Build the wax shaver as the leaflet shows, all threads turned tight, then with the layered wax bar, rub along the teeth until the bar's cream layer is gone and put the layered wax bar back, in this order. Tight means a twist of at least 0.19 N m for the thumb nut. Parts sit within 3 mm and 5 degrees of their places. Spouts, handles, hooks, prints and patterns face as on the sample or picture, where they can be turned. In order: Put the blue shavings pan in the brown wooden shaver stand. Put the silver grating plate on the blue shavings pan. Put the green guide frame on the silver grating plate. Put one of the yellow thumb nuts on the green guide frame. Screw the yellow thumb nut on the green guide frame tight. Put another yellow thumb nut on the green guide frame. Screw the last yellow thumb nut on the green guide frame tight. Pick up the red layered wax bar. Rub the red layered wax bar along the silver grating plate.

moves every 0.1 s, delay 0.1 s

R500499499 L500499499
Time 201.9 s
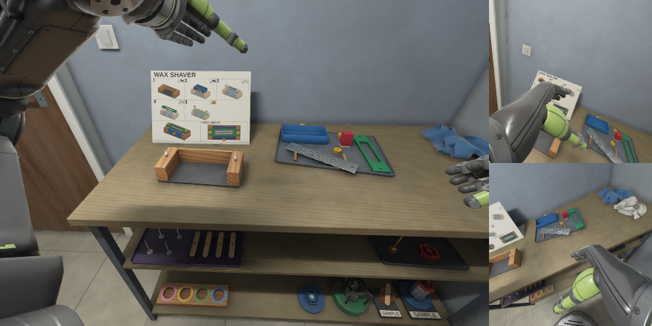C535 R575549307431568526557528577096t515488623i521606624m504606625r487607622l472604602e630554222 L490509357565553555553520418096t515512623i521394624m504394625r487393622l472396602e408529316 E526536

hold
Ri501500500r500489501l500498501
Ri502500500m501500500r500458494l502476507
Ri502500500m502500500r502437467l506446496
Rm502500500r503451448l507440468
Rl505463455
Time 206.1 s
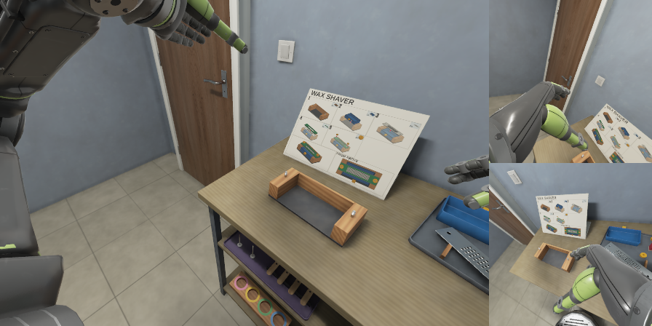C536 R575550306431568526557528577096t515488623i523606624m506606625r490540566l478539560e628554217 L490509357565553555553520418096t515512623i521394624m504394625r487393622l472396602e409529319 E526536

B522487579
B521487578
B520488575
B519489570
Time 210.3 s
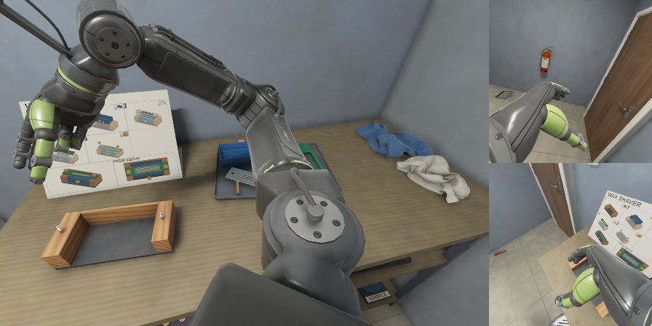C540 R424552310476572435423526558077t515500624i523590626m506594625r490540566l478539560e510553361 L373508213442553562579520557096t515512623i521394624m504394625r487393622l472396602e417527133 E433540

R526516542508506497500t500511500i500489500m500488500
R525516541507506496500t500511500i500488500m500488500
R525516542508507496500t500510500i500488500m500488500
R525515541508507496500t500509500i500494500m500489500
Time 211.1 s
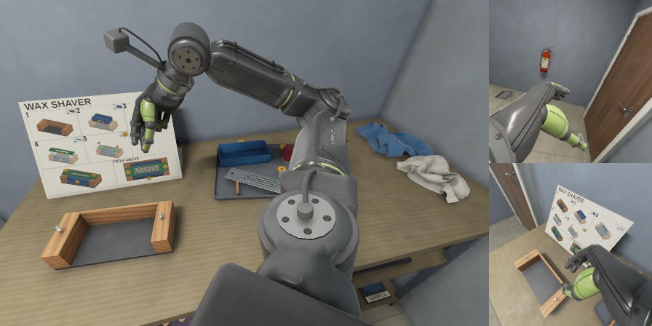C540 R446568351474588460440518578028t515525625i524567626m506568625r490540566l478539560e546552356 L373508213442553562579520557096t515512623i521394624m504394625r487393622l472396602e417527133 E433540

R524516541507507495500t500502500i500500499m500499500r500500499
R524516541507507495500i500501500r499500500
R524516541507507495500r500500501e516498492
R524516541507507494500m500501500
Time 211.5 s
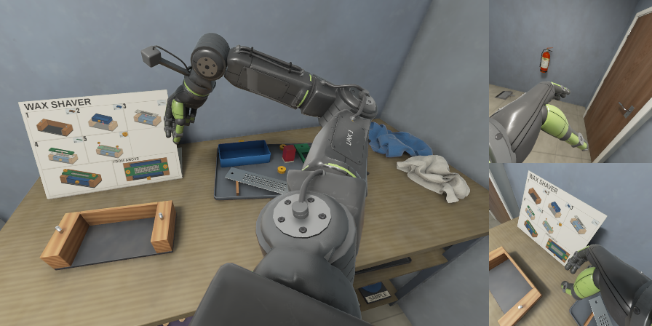C540 R456575367476592470448514584024t515527625i524566625m506566625r490540566l479539559e553550352 L373508213442553562579520557096t515512623i521394624m504394625r487393622l472396602e417527133 E433540

R523515541507508494500
R524516541506508494500
R524516542506508494500
R523516541506508494500
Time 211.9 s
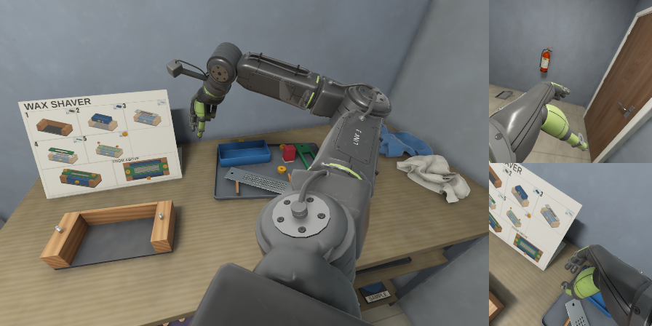C540 R466582386482597481459510591025t515527625i524567626m506567625r490540566l479539559e557549350 L373507213442553562579520557096t515512623i521394624m504394625r487393622l472396602e417527133 E433540

R523516541506507493500
R523516541505507493500
R522517541505508493500
R521519539505508493500
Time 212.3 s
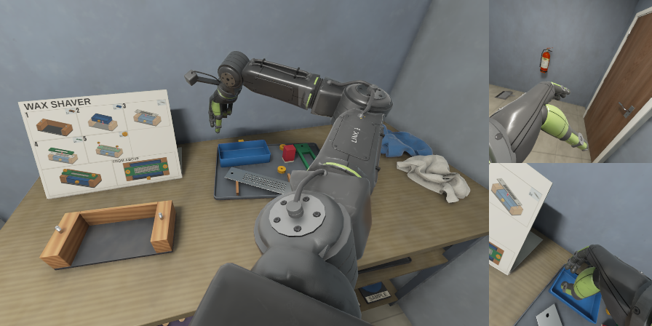C540 R477590406490599491470506595025t515527625i524567626m506567625r490540566l479539559e556549350 L373507213442553562579520557096t515512623i521394624m504394625r487393622l472396602e417527133 E433540

R519523534505507494500
R516528528504506495500
R511533519503504497500
R505533510502502498500
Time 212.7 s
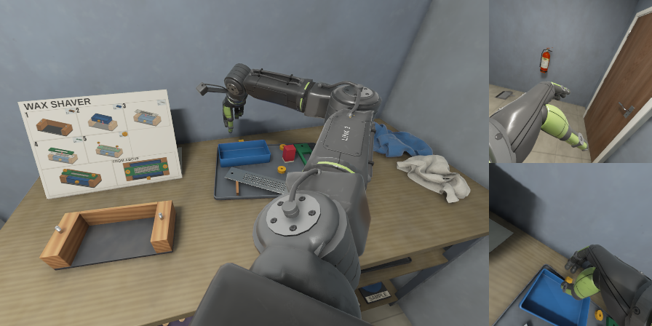C540 R486601421499600497481502598025t515527625i524567626m506567625r490540566l479539559e553550352 L373507213442553562579520557096t515512623i521394624m504394625r487393622l472396602e417527133 E433540

R502526504501501499500
R501518501
R500508499
R499501498
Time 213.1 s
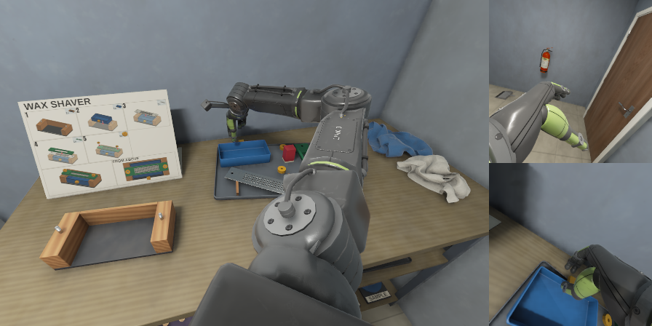C540 R487613425500600499483501598025t515527625i524567626m506567625r490540566l479539559e551551353 L373507213442553562579520557096t515512623i521394624m504394625r487393622l472396602e417527133 E433540

hold
hold
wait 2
R499498499
R499497498
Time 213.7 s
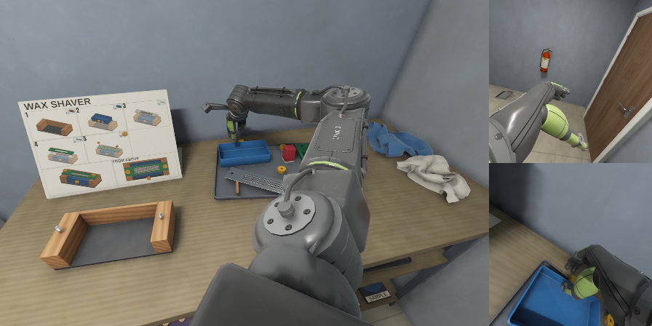C540 R487614424500600499483501598025t515527625i524567626m506567625r490540566l479539559e551551353 L373507213442553562579520557096t515512623i521394624m504394625r487393622l472396602e417527133 E433540

hold
hold
hold
R500504500t500506500i500495500m500495500
R500511500
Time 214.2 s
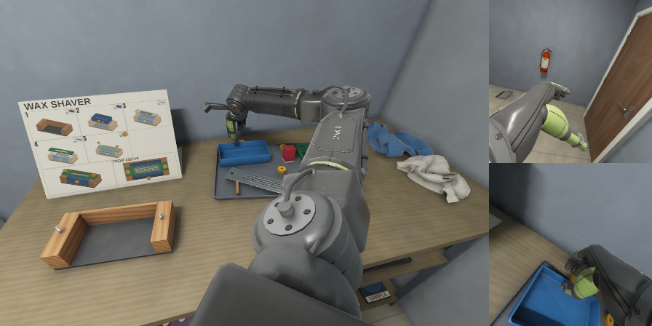C540 R487613424500600499483501598025t515527625i524567626m506567625r490540566l479539559e551551353 L373507213442553562579520557096t515512623i521394624m504394625r487393622l472396602e417527133 E433540

R501515499t500506500i500494500m500495500
R501514499501500500500t500506500i500494500m500495500
R501511499t500505500i500494500m500495500
R500508499t500505500i500494500m500495500
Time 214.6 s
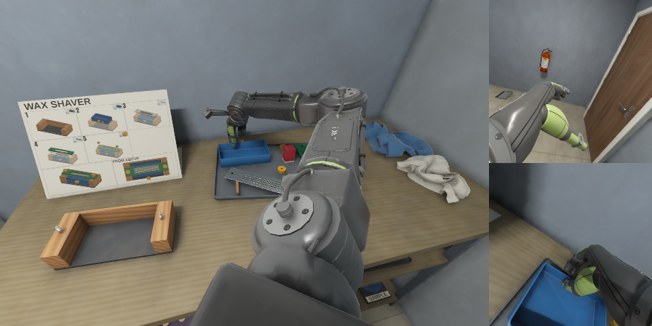C540 R487620424500600499483501598009t515535625i524559626m506560626r490540566l479539559e550552354 L373507213442553562579520557096t515512623i521394624m504394625r487393622l472396602e417527133 E433540

Rt500505500i500494500m500495500
R500500499t500506500i500494500m500495500
Rt500501499i500497499m500495499
Rt501513495i498493497m500496497r500500498
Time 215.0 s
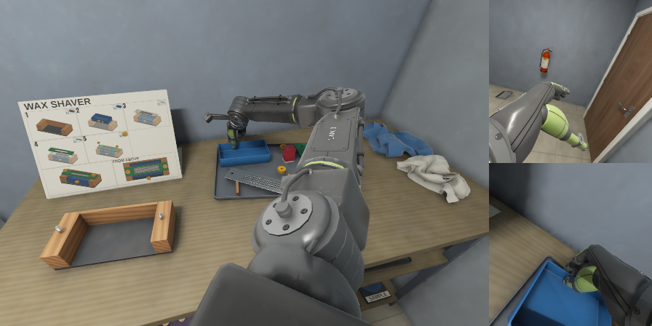C540 R487622424500600499483501598001t515539625i524554627m506555626r490540566l479539559e549552354 L373507213442553562579520557096t515512623i521394624m504394625r487393622l472396602e417527133 E433540

Rt502524489i496488494m499491494r500500497l500500498
Rt504534483i496486493m499489493
Rr500500497l501500497
R500497499t505532485r500500497
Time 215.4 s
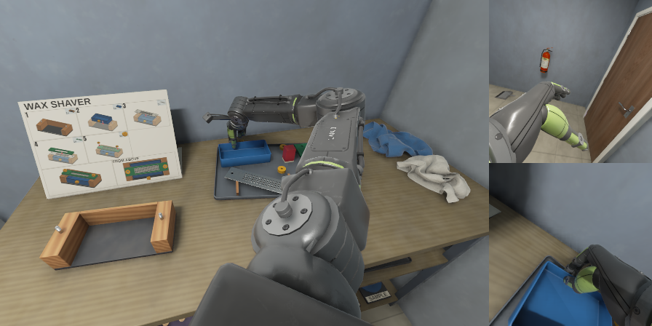C540 R488622424500600499483501598000t514540624i523552626m506553624r490540564l479539558e549552354 L373507213442553562579520557096t515512623i521394624m504394625r487393622l472396602e417527133 E433540

R500491499t505531485i497484492m499488494r500500497l501501498
R500482500r500500497l500500498
R500469500
R500459499t503531484i492486493r500500497l500500498
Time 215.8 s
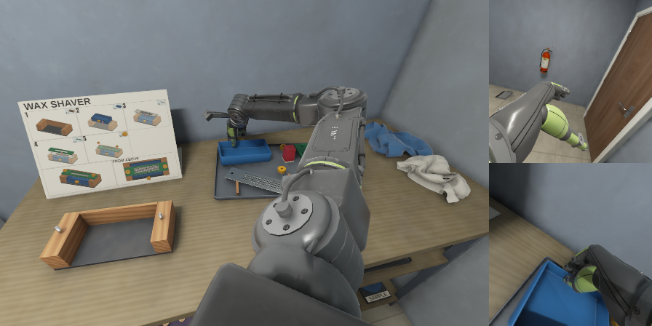C540 R488617424500600499483501598000t517540625i528551625m504553625r491540560l479540554e551551353 L373507213442553562579520557096t515512623i521394624m504394625r487393622l472396602e417527133 E433540

R500453498e506500498
R499454495500498500500
R496459486499492499500i496483492r499501499l500501499
R492466476499486498500
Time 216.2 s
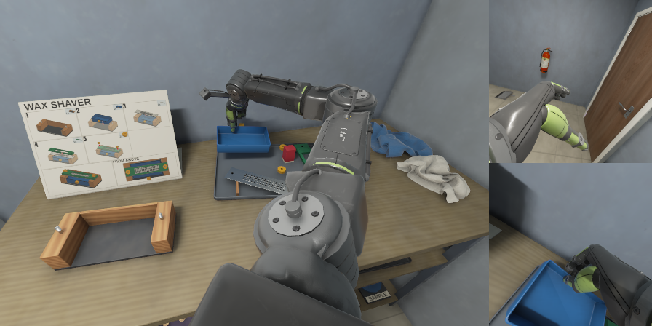C540 R487601424500600500482500598000t516541624i523554626m504552624r491540558l479540553e553551352 L373508213442553562579520557096t515512623i521394624m504394625r487393622l472396602e417528133 E433540

R490478470499483499500
R489489468499482499500t502531485i502481492m501491495r500501499l500501499
R488496467499481499500t501530485i503480491m501493496
R488498467499480499500
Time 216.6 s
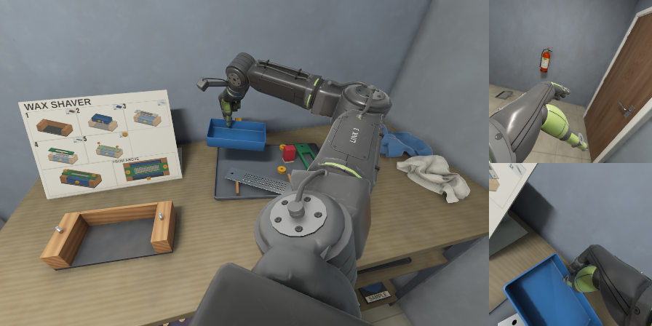C540 R483591412502600499459502591000t517541624i518555626m504550623r490541557l478541552e557549350 L373508213442553562579520557096t515512623i521394624m504394625r487393622l472396602e417528133 E433540

R489499467500481498500t499531485i498482492r500502499
R489498467500481498500
R489498466499481499500
R488498467499481499500t500533484i494489495m501488493
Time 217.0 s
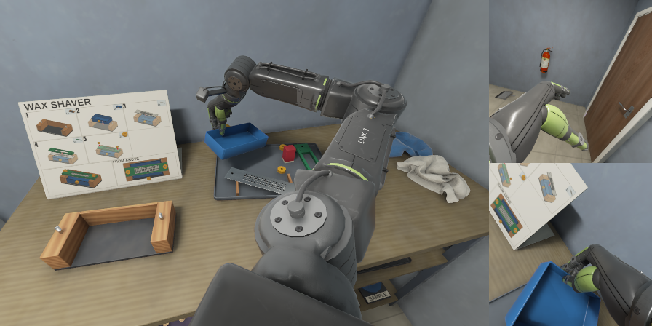C540 R479591398505600500434503575000t516539625i527550625m505553625r490543556l478542551e561547347 L373508213442553562579520557096t515512623i521394624m504394625r487393622l472396602e417527133 E433540

R489499467500481498500
R489498467500481498500
R488498467500481499500e500503500
R487498468500481499500e498505502
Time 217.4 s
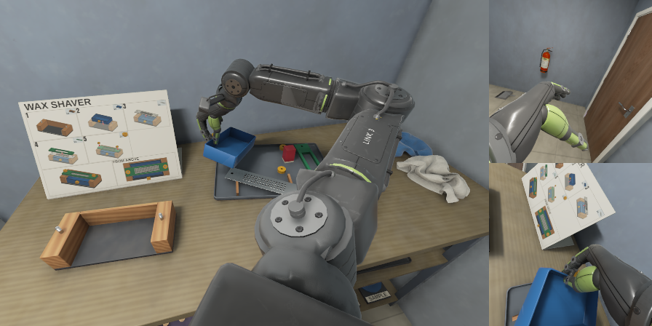C540 R474591384507600501416505553000t514540625i525550625m509553625r490543556l478542551e563547345 L373508213442553562579520557096t515512623i521394624m504394625r487393622l472396602e417527133 E433540

R488499469500481499500t503533484i495489495m496488494
R488499470500481498500
R488499471501481498500
R487498471501481499500t505532484m498487493
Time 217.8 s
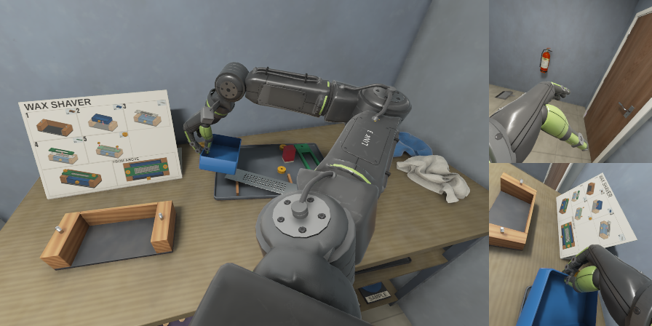C540 R469591371507600503404506527000t513540625i524551625m507554625r490543556l478542551e562548346 L373508213442553562579520557096t515512623i521394624m504394625r487393622l472396602e417527133 E433540

R487498472501481499500
R487499474501481499500
R487499475501481499500
R488499475501482499500t506532483
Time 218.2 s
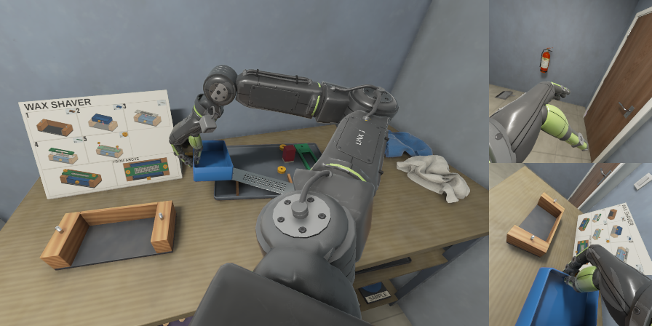C540 R464591359507599507400507498000t513540625i524551625m507554625r490543556l478542551e558549349 L373508213442553562579520557096t515512623i521394624m504394625r487393622l472396602e417527133 E433540

R487498475501482499500
R486498476501481499500
R487499477501481499500
R487499478501481499500t507532484m498486492
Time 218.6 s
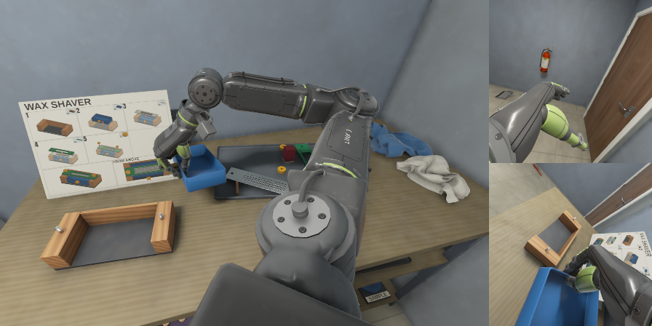C540 R458590349506599511405509470000t513540624i524551625m507554625r490543556l478542551e551551353 L373508213442553562579520557096t515512623i521394624m504394625r487393622l472396602e417527133 E433540

R487499478502481499500
R486498480502481500500
R486498480501481500500
R486499481501481500500
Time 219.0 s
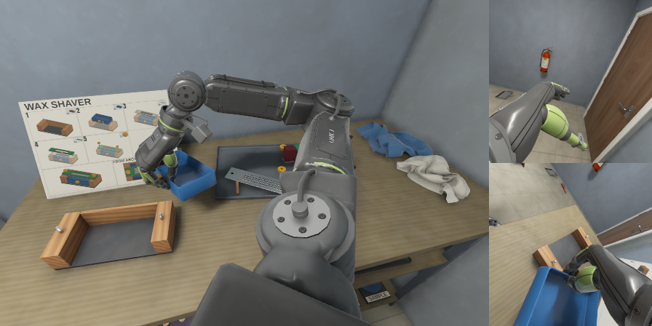C540 R452591340503599514418510444000t514540625i524551625m509554625r490543556l478542551e542554357 L373508213442553562579520557096t515512623i521394624m504394625r487393622l472396602e417527133 E433540

R486499482502481500500
R486498483502481500500
R486498483502481500500
R486499484502481501500t507533483m496486492e474503504
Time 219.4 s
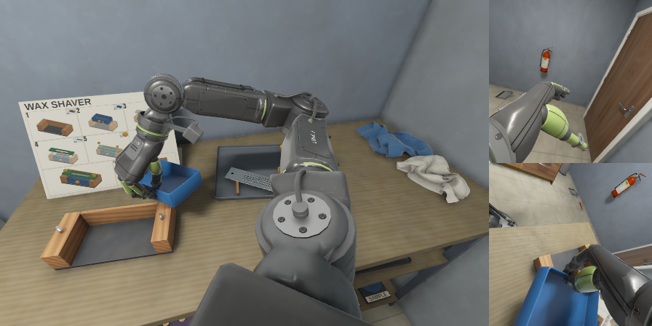C540 R446590332499599516437512423000t514540625i524551625m509554625r490543556l478542551e530558360 L373508213442553562579520557096t515512623i521394624m504394625r487393622l472396602e417527133 E433540

R487499484502481501500
R487498484502481500500
R487499484502482501500
R486500484501482501500
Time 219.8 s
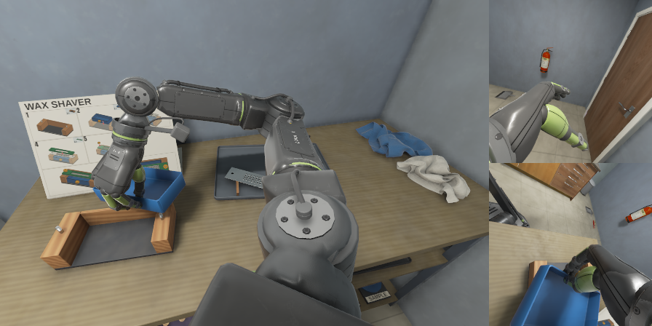C540 R440590325493598517462514409000t514540624i524551625m507554625r490543556l478542551e518559361 L373508213442553562579520557096t515512623i521394624m504394625r487393622l472396602e417527133 E433540

R487501484501481501500t508533483m498487493
R487503484502481501500
R487507484502481501500
R488511485501482501500i496486493m503491495
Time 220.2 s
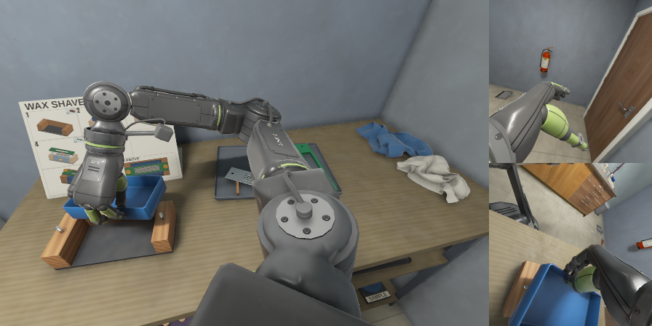C540 R433592318486598516492515401000t515540625i524553626m502552624r490543556l478542551e502562360 L373508213442553562579520557096t515512623i521394624m504394625r487393622l472396602e417527133 E433540

R492513490501488501500i496484493m504493497
R496513495501495501500
R500508498m501490495
Rt505532483i494486493m499487493
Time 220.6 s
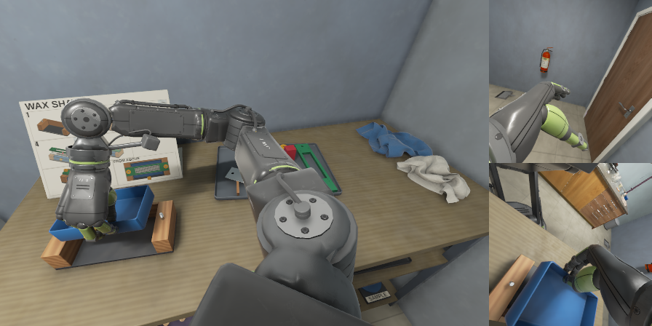C540 R429597314483597515507516402000t516540625i526552625m506554625r490543556l478542551e498565359 L373508213442553562579520557096t515512623i521394624m504394625r487393622l472396602e417527133 E433540

hold
hold
Rt506534483i493488495m503490494
hold
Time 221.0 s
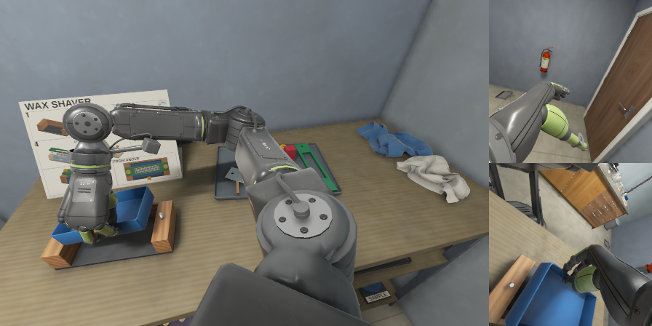C540 R429598314483597514507516402000t516539625i528550625m502551624r490543556l478542551e498565358 L373508213442553562579520557096t515512623i521394624m504394625r487393622l472396602e417527133 E433540

Ri492487494
R502499500t504533483i493485493m500489494
hold
hold
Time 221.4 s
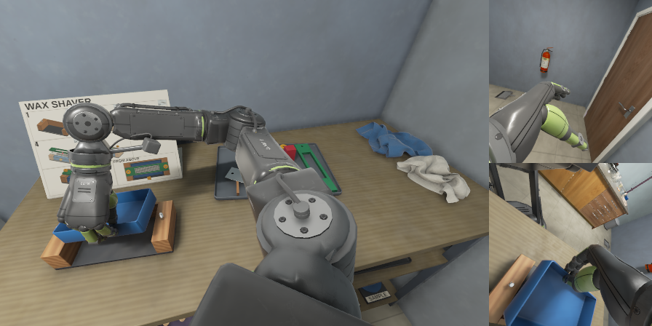C540 R430598314483597515507516402000t517541625i525553626m506552624r490543556l478542551e499565359 L373508213442553562579520557096t515512623i521394624m504394625r487393622l472396602e417527133 E433540

R501498500
hold
R501499500500500501500
R501500500500500503500
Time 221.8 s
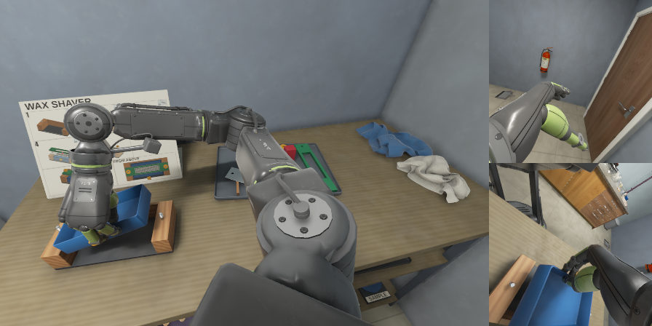C540 R430598314483597514507516401000t518540625i528551625m507554625r490543556l478542551e499565359 L373508213442553562579520557096t515512623i521394624m504394625r487393622l472396602e417527133 E433540

R502501499499501506500
R502502499498503510500
R502503499498504513500
R502503500499504513500t503533483i491485492m498487493
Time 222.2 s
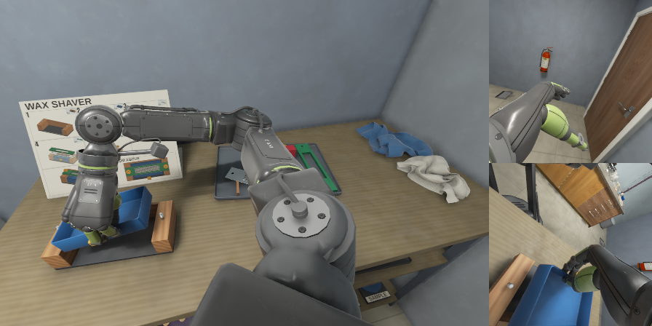C540 R430599314475596513503514401000t518540625i528551625m507554625r490543556l478542551e504566359 L373508213442553562579520557096t515512623i521394624m504394625r487393622l472396602e417527133 E433540

R502503500499503511500
R502502499499502508500
R501500499500501504500
hold
